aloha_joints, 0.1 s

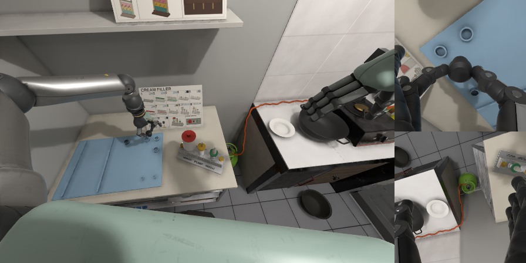R joints 170 46 -146 116 -84 46 46, 410 -342 1360, 0 0 -100, 0 100 0, 126, tips 0 -75 145, 23 74 147, 0 74 147, -23 74 147. L joints 96 48 -117 92 -68 3 108, 545 331 1001, 0 0 -100, -91 42 0, 28, tips 0 24 145, 23 -78 145, 0 -22 146, -23 -80 144. Torso joints 888. Base. Camera 129 8 1606, 60 6 -80, 10 -99 0
[1.682, 0.844, -2.036, 1.604, -1.185, 0.056, 1.887, 0.22, 0.000, 0.024, 0.145, 0.023, -0.078, 0.145, 0.000, -0.022, 0.146, -0.023, -0.080, 0.144, 2.962, 0.807, -2.548, 2.026, -1.463, 0.804, 0.809, 1.00, 0.000, -0.075, 0.145, 0.023, 0.074, 0.147, 0.000, 0.074, 0.147, -0.023, 0.074, 0.147, 0.888, 0.000, 0.000, 0.000]

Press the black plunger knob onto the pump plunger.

[1.693, 0.785, -1.985, 1.676, -1.236, 0.049, 1.999, 0.10, 0.000, 0.011, 0.141, 0.023, -0.078, 0.145, 0.000, -0.004, 0.140, -0.023, -0.079, 0.144, 2.961, 0.808, -2.548, 2.026, -1.462, 0.803, 0.810, 1.00, 0.000, -0.075, 0.145, 0.023, 0.074, 0.147, 0.000, 0.074, 0.147, -0.023, 0.074, 0.147, 0.888, 0.000, 0.000, 0.000]
